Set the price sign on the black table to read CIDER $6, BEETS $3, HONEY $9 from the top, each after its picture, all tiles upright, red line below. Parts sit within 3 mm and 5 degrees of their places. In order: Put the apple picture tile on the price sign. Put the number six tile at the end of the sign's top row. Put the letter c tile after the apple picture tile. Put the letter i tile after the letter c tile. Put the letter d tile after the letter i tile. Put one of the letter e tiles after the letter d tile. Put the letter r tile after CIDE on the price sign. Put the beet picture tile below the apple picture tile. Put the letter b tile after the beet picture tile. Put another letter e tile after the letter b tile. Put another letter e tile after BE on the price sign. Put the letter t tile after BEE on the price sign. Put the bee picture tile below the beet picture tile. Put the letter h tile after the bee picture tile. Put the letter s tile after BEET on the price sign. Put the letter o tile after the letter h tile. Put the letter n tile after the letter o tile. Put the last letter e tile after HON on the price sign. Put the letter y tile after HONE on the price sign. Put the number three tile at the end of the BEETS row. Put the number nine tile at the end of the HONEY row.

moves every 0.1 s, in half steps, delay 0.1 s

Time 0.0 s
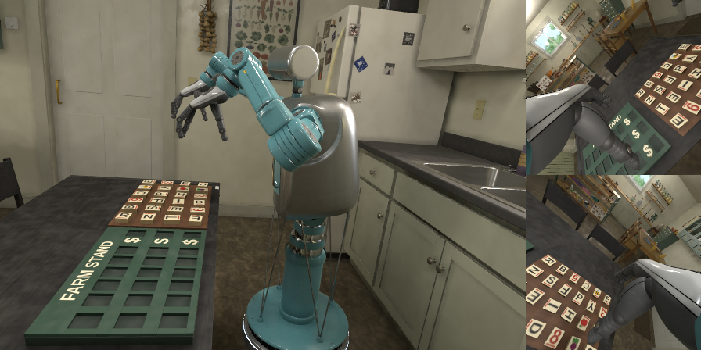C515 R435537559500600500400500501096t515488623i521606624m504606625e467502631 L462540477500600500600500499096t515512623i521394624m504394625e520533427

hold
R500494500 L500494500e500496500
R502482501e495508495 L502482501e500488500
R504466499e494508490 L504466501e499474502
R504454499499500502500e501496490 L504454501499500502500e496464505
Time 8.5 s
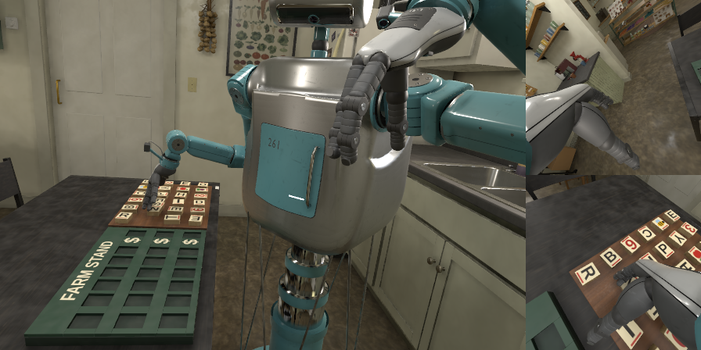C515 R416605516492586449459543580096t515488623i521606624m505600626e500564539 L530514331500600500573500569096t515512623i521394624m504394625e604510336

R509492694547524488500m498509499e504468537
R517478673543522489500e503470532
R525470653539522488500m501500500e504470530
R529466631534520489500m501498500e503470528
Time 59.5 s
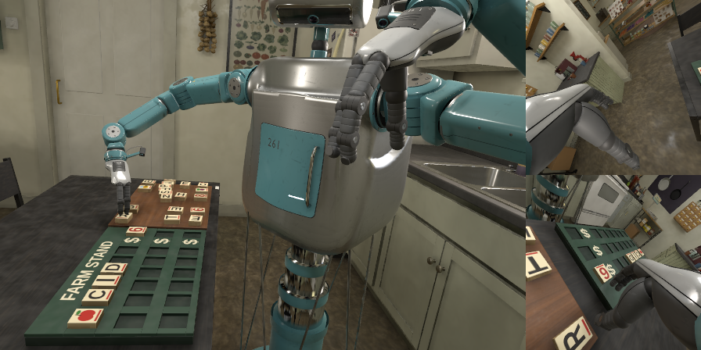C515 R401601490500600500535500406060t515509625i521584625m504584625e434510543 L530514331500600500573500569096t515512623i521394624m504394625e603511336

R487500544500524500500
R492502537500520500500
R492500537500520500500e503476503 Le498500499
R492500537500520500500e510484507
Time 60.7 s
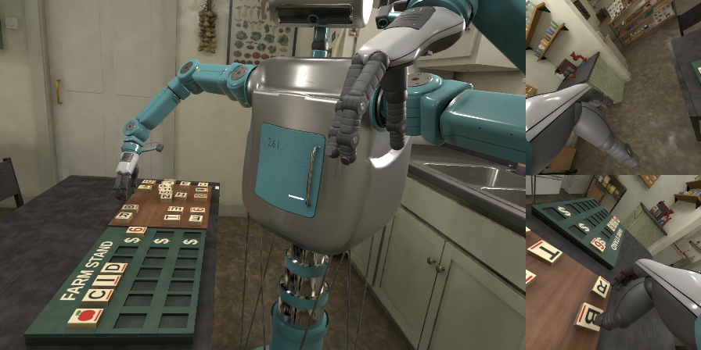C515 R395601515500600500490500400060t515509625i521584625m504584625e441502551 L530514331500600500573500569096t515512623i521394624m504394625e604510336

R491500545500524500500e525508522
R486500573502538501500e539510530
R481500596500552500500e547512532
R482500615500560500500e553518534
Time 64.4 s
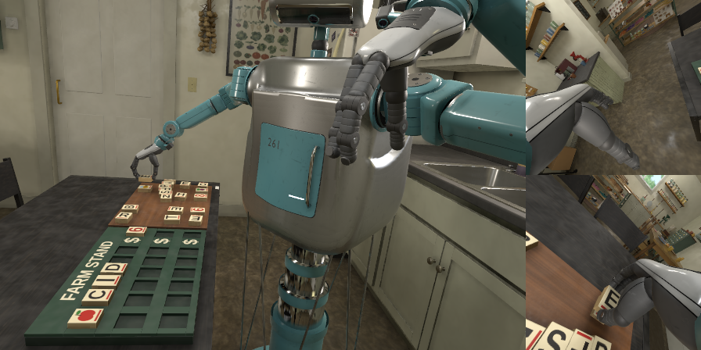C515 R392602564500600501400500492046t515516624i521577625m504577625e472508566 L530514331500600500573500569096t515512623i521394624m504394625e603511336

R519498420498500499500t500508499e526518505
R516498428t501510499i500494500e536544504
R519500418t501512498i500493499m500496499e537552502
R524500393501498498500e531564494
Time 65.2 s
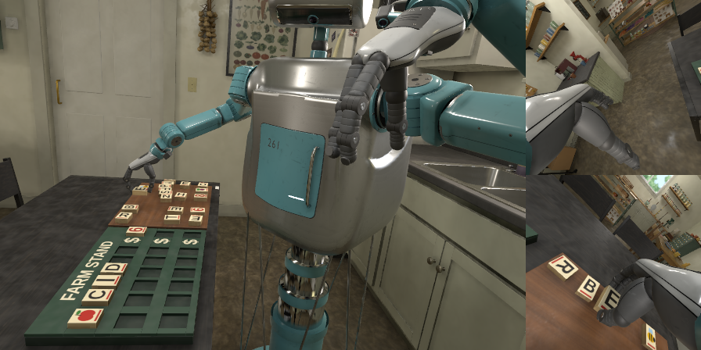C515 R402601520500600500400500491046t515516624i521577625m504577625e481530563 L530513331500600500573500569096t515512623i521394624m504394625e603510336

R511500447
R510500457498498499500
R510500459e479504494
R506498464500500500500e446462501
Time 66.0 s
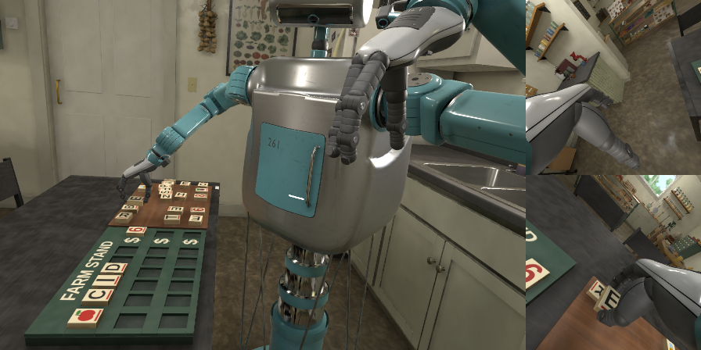C515 R407601496500600500400500490046t515516624i521576625m504577625e448514555 L530513331500600500573500569096t515512623i521394624m504394625e603510336

R529500367500498500500t501511499e351470358
R529498363e382500350
R534502358e417532360
R533502362e443542363
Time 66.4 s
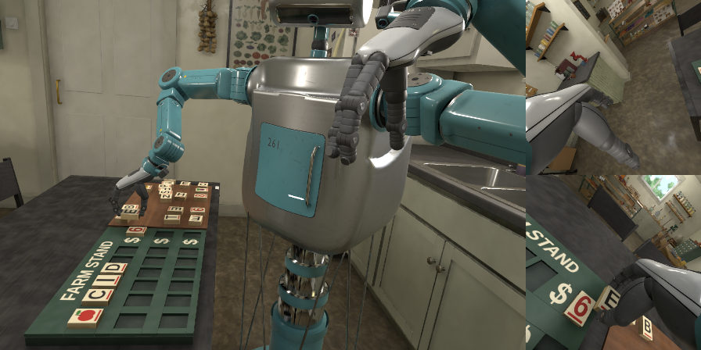C515 R413601468500600501401500490046t515516625i521576625m504577625e422513525 L530514331500600500573500569096t515512623i521394624m504394625e603511336

R534502366e458536361
R529504377498498499500e475526368
R525508391e488522387
R519514418e498520412
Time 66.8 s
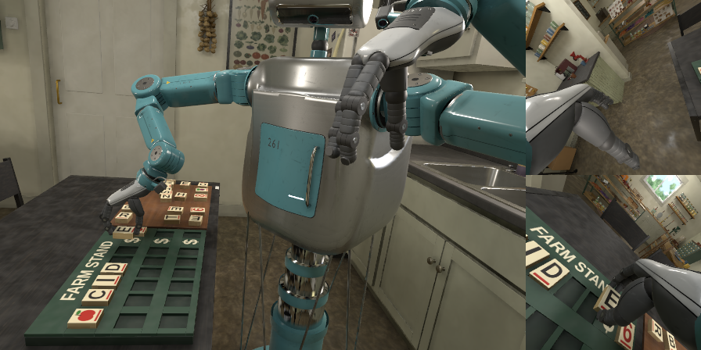C515 R419602440500600500401500489046t515516625i521576625m504577625e416519498 L530514331500600500573500569096t515512623i521394624m504394625e603511336

R513520446
R506522471
R501522488
R501518498
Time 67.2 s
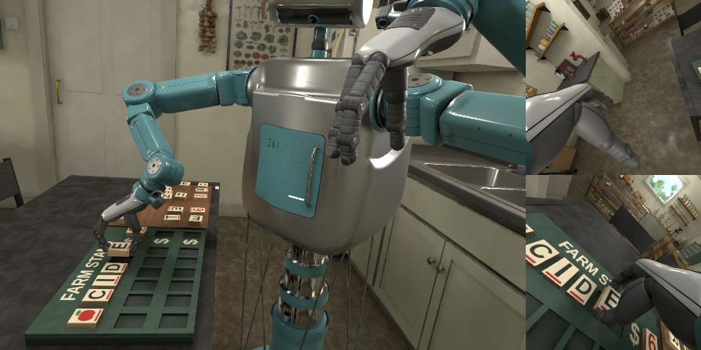C515 R422606430500600500401500489046t515516625i521576625m504577625e416523489 L530514331500600500573500569096t515512623i521394624m504394625e603511336

R499508502
hold
hold
hold
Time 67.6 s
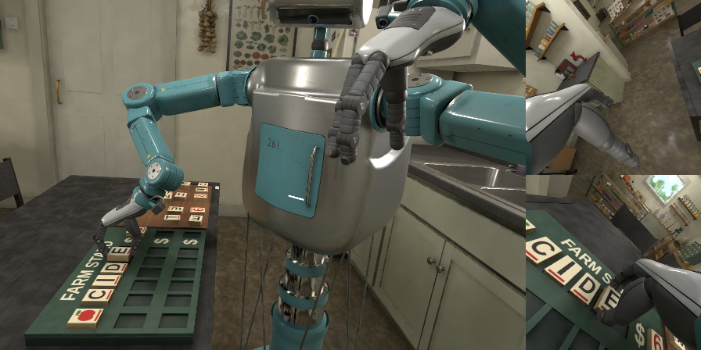C515 R421608430500600500401500489046t515516625i521576625m504577625e417524489 L530514331500600500573500569096t515512623i521394624m504394625e603511336

R500504500
R499508502
R499514502
R500516500t501507499i499496500m500498500
R501512498500498500500t500503500i500499500m500499500
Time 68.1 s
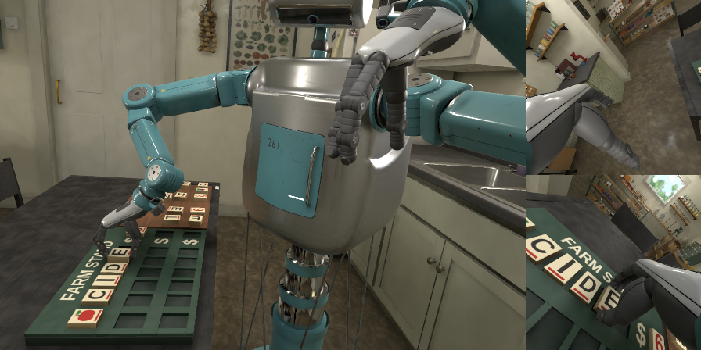C515 R421610430500600500401500489046t515516625i521576625m504577625e417525488 L530514331500600500573500569096t515512623i521394624m504394625e603511336

Rt500499500i500501500m500501500
R500502500t500499500m500501500
R500500500t500498500i500502500m500502500
R500490500t500498500i500502500m500503500
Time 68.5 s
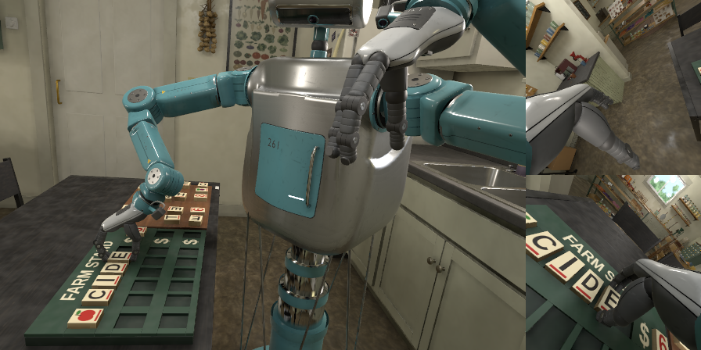C515 R421611430500600500401500488049t515514625i521578625m504578625e417526488 L530514331500600500573500569096t515512623i521394624m504394625e603511336

R499480504500502500500t500494500i500505500m500506500
R493474517500512500500t500495500i500505500
R486470535500524500500t500497500e496482522
R476470564500544500500e495482538
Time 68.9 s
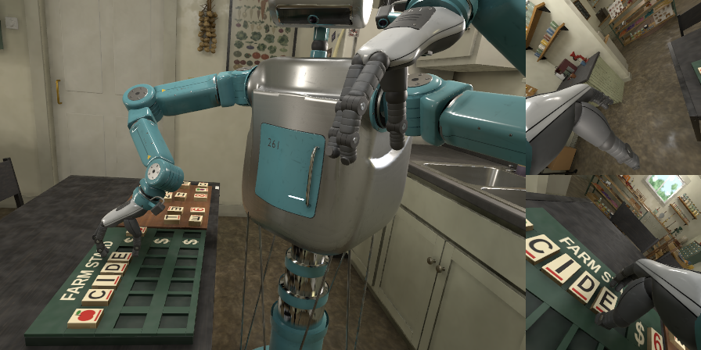C515 R420607432500600500400500494059t515509625i521583625m504584625e416523492 L530514331500600500573500569096t515512623i521394624m504394625e603511336

R468474593500562500500e499486556
R460480613500576500500e503490569
R454488624502584501500e508488575
R453496628502586501500e512488576
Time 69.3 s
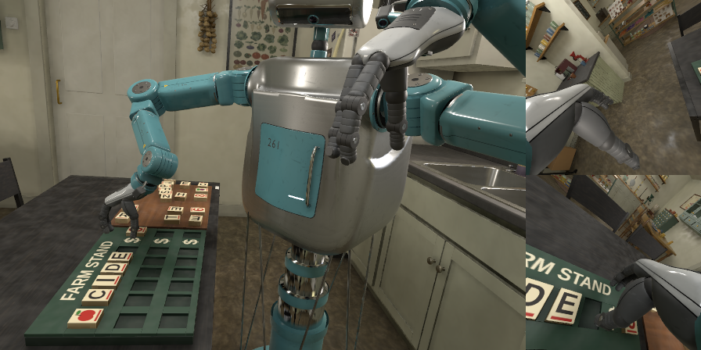C515 R413602453500600499409500541060t515509625i521584625m504584625e417520506 L530514331500600500573500569096t515512623i521394624m504394625e603511336

R451502628502586501500e516490575
R452510626500586500500e518490568
R455518622500584500500e518488555
R461524609502574501500
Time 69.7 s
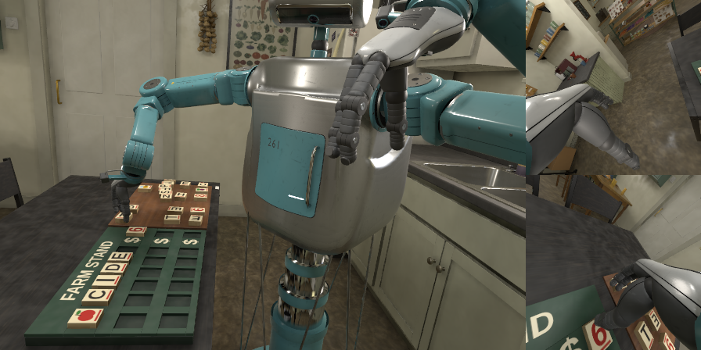C515 R403603480500600499452501588060t515509625i521584625m504584625e421517521 L530514331500600500573500569096t515512623i521394624m504394625e603511336

R465528594502562501500
R475526568500544500500
R484520541500528500500
R493510519500514500500
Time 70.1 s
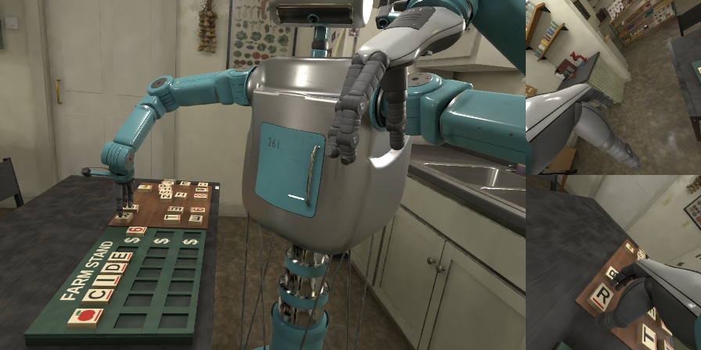C515 R397608498500600499491501600060t515509625i521584625m504584625e423518525 L530514331500600500573500569096t515512623i521394624m504394625e603511336

hold
hold
hold
R502510501
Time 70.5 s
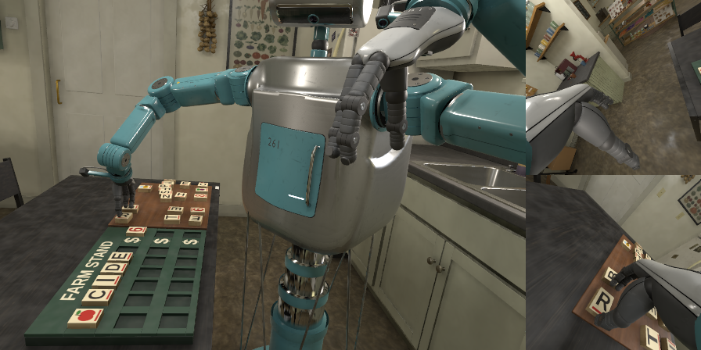C515 R396609500500600500495500600060t515509625i521584625m504584625e423518525 L530514331500600500573500569096t515512623i521394624m504394625e603511336

R502518501
R502522501
R500522500500498500500t500502500i500497500m500497500
R500518500t500504500i500495500m500495500
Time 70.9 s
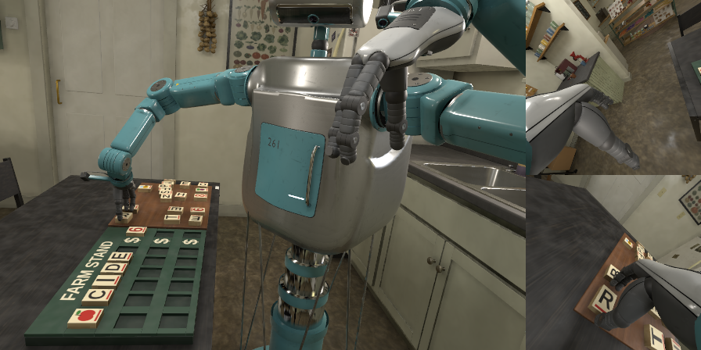C515 R396613500500600500494500600059t515509625i521583625m504584625e422520523 L530514331500600500573500569096t515512623i521394624m504394625e603511336

R500510500t500504500i500495500m500495500
R500504500t500504500i500495500m500495500
R500498500t500504500i500496500m500496500
R500488500t500504500
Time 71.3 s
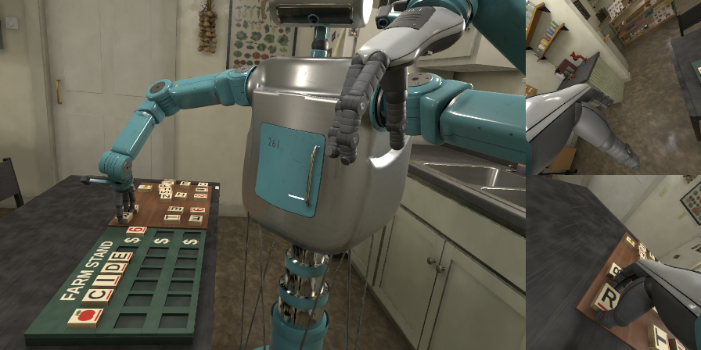C515 R397615500500600500494500600049t515514625i521577625m504577625e422520523 L530514331500600500573500569096t515512623i521394624m504394625e603511336

R499474498500498500500t500500499i500499500m500499500
R504464487500490500500t500512498i500493499m500496499
R512458472500478500500t501522496i500486498m500493498
R523460448500456500500t502525495i499484497m500492498
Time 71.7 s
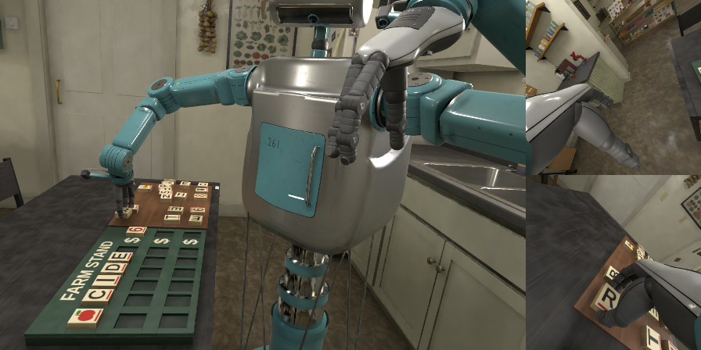C515 R398608497500600500486500599045t515516624i521576625m504576625e423518525 L530514331500600500573500569096t515512623i521394624m504394625e603511336

R531464428500438500500t502522496m500491498
R538474411500426500500t501518497i499487498m500492499e488498476
R543482400500418500500t501515498i500490498m500494499e484502462
R544490396500414500500t501512498i500492499m500495499e483506456
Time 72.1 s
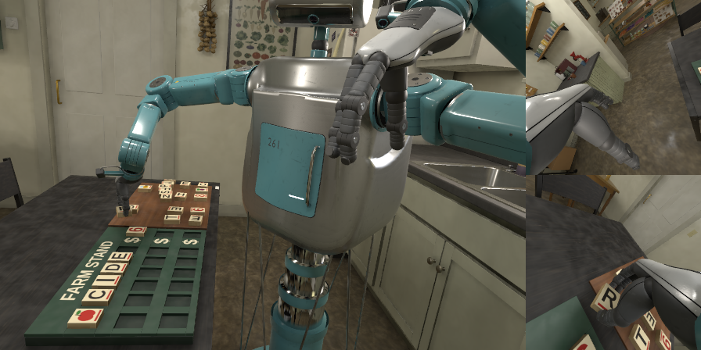C515 R405602479500600500438500578045t515516624i521575625m504576625e421517521 L530514331500600500573500569096t515512623i521394624m504394625e603511336

R543494398500414500500t501510499i500494499m500496499
R545498400500414500500t501508499i500495499m500497499
R542502404500418500500t500507499i500496499
R537508413499426498500e491502460
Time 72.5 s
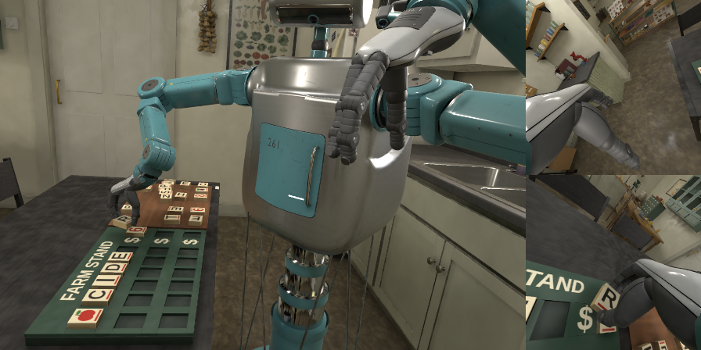C515 R414601457499600500403499526046t515515624i521576625m504576625e418520511 L530514331500600500573500569096t515512623i521394624m504394625e603511336

R533512426499438498500i500495500
R524516446498456499500t500511499i500494499
R515522469500472500500t500512499i500493499m500496499
R506524485500486500500
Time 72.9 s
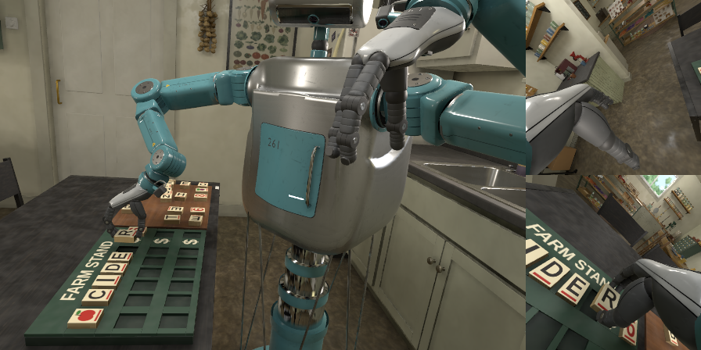C515 R420604445500600500400500491046t515515624i521575625m504576625e417521505 L530514331500600500573500569096t515512623i521394624m504394625e603511336

R502522494t501511499
R500514500
hold
Rt500510499i500494499
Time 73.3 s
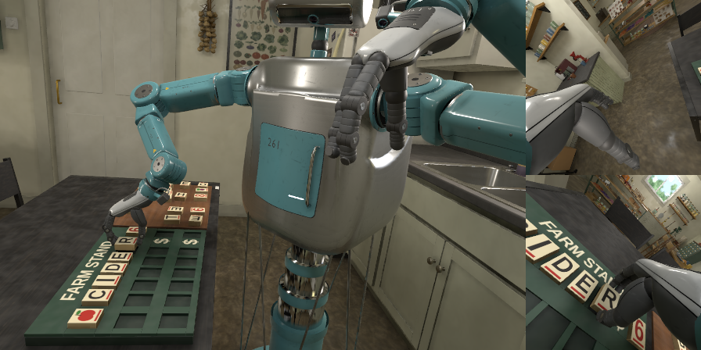C515 R420608444500600500401500489046t515515624i521575625m504576625e417523503 L530514331500600500573500569096t515512623i521394624m504394625e603511336

Rt500509499m500497499
hold
R498504501
R497510503
R497514503
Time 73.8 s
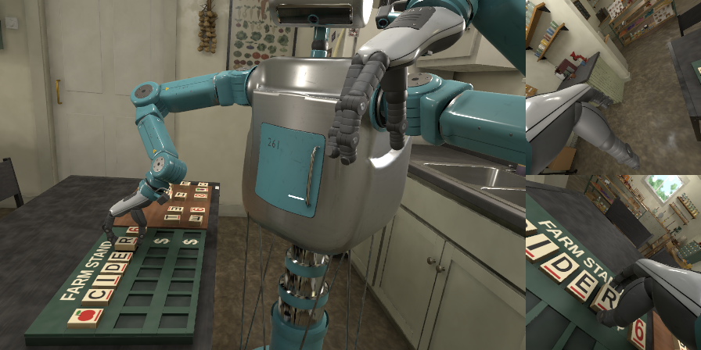C515 R420608445500600500401500489046t515515624i521575625m504576625e417523504 L530514331500600500573500569096t515512623i521394624m504394625e603511336

R500516500t500508500i500496500m500497500
R500512500t500503500i500499500m500499500
R500506500t500499500i500501500m500501500
Rt500499500i500501500m500501500
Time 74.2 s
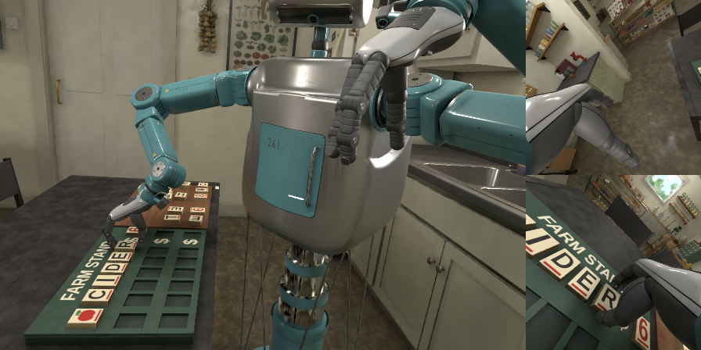C515 R419611445500600500401500489047t515514625i521576625m504576625e418524503 L530514331500600500573500569096t515512623i521394624m504394625e603511336

Rt500498500i500502500m500502500
R500490500t500498500i500502500m500503500
R499480502t500495500i500506500m500506500
R496472515500498500500t500497500i500506500m500506500
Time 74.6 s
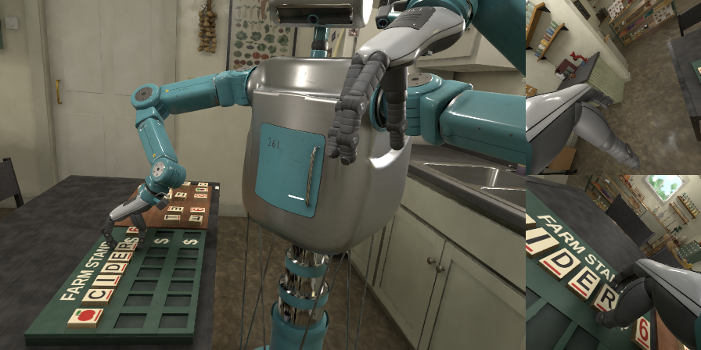C515 R419610445500600500401500489052t515512625i521578625m504579625e417523504 L530514331500600500573500569096t515512623i521394624m504394625e603511336

R492470535e502472544
R486470565e512466576
R482474593e526464605
R482482613e546466630
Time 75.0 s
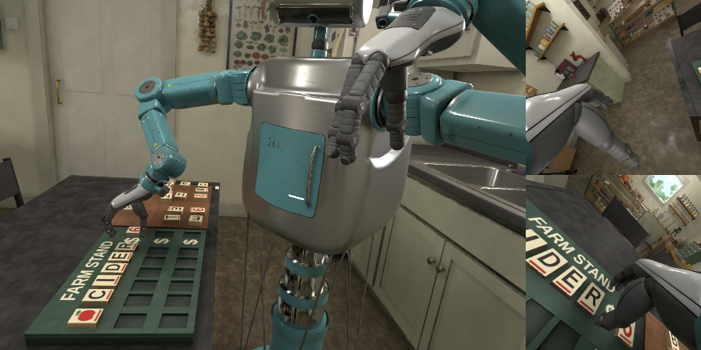C515 R417603455500600500401500488060t515509625i521584625m504584625e420517520 L530514331500600500573500568096t515512623i521394624m504394625e604510336

R485488625500498500500e570468641
R490492632e587462635
R495494634e598456617
R504498632500498500500
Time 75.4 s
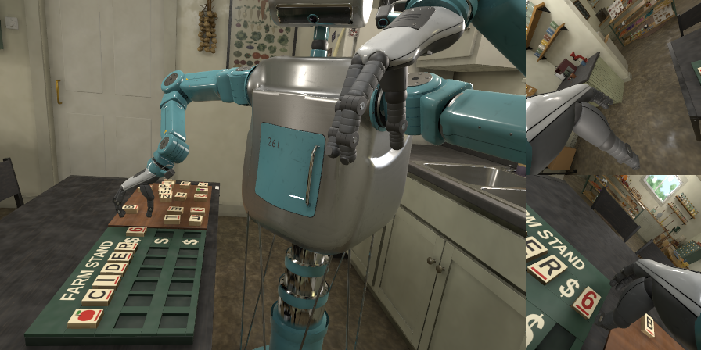C515 R415601482500600500401500487060t515509625i521584625m504584625e438509547 L530514331500600500573500569096t515512623i521394624m504394625e603511336

R509500631
R514500633
R521500633500500500500
R527500630
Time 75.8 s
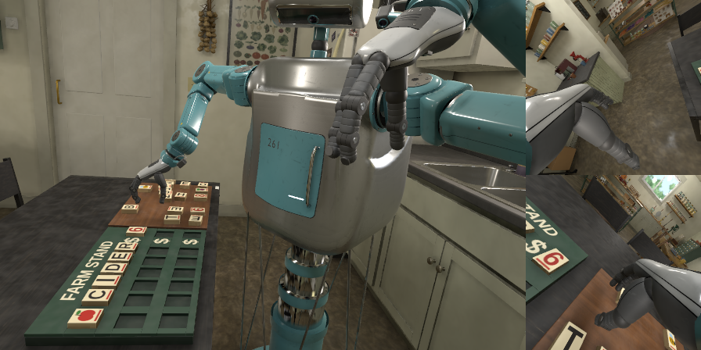C515 R417601510500600500401500486060t515509625i521584625m504584625e460498562 L530514331500600500573500569096t515512623i521394624m504394625e603511336

R532500628
R535500626500498500500
R539500625
R546502623
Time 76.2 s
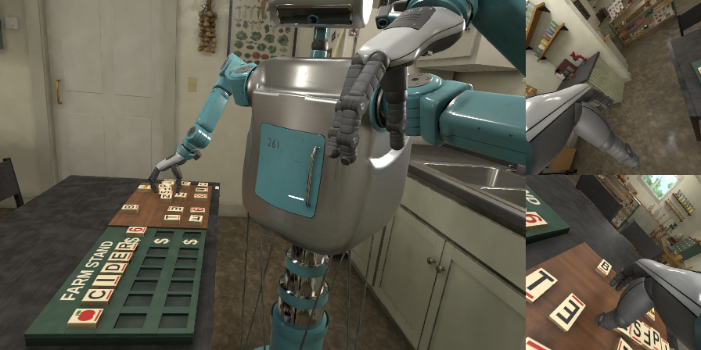C515 R424601537500600500401500485060t515509625i521584625m504584625e483492567 L530514331500600500573500569096t515512623i521394624m504394625e603511336

R549506614
R537508581
R522506546500498500500
R511504528
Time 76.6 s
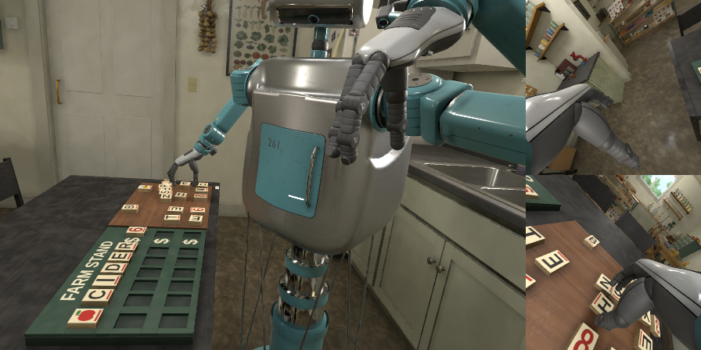C515 R434602558500600500401500485060t515509625i521584625m504584625e500497567 L530513331500600500573500569096t515512623i521394624m504394625e603511336

R512504524501500498500
R514504525e504500499
R513506527500500500500e500498500
R511504526e500498500
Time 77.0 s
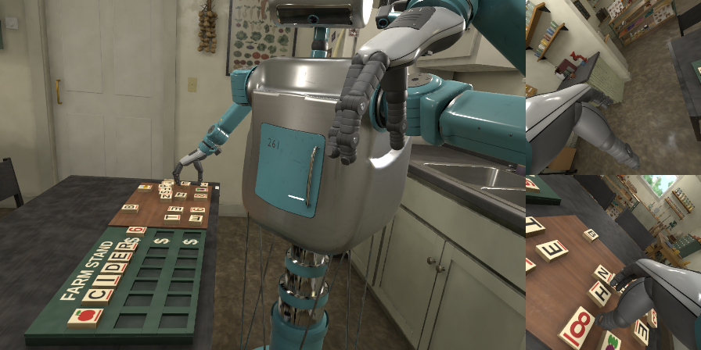C515 R436603563501600500401501484060t515509625i521584625m504584625e503498567 L530514331500600500573500569096t515512623i521394624m504394625e603511336

R511504528e500498500
R520510539e502504501
R533522559e504514501
R536526564e504522501
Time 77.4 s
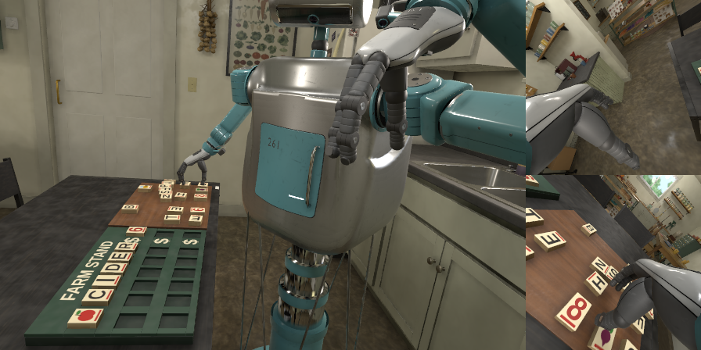C515 R440605571500600500401500484060t515509625i521584625m504584625e503499567 L530514331500600500573500569096t515512623i521394624m504394625e603510336

R528524549e502522501
R515516527
hold
R501502502
